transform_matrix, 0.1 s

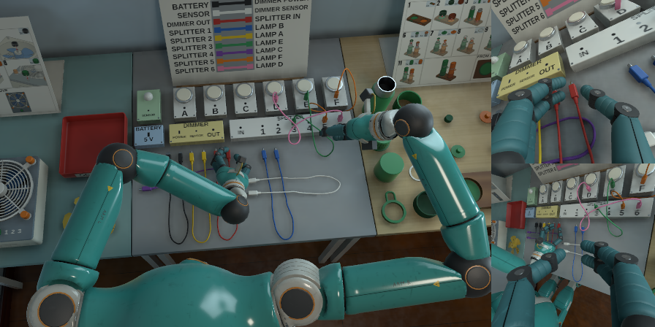R 436 -361 284, 34 47 -81, 17 -88 -44, 21, tips 0 -19 146, 12 18 147, -12 19 147. L 501 -122 37, 84 0 -54, -24 -90 -37, 20, tips 0 19 145, 12 -18 147, -12 -19 147. Base. Camera -19 -120 1270, 37 -3 -93, -8 -100 0
right matrix: 0.925 0.173 0.338 0.436 -0.009 -0.881 0.473 -0.361 0.379 -0.441 -0.813 0.284; gripper: 0.021; thumb: 0.000 -0.019 0.146; index: 0.012 0.018 0.147; middle: -0.012 0.019 0.147
left matrix: 0.488 -0.240 0.839 0.501 -0.441 -0.897 -0.001 -0.122 0.753 -0.370 -0.544 0.037; gripper: 0.020; thumb: 0.000 0.019 0.145; index: 0.012 -0.018 0.147; middle: -0.012 -0.019 0.147
base: 0.000 0.000 0.000

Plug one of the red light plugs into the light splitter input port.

right matrix: 0.926 0.170 0.338 0.437 -0.011 -0.881 0.473 -0.361 0.378 -0.442 -0.814 0.284; thumb: 0.000 -0.020 0.146; middle: -0.012 0.020 0.147
left matrix: 0.488 -0.240 0.839 0.507 -0.441 -0.897 0.000 -0.122 0.753 -0.370 -0.543 0.027; gripper: 0.015; thumb: 0.000 0.015 0.145; index: 0.012 -0.015 0.146; middle: -0.012 -0.016 0.146
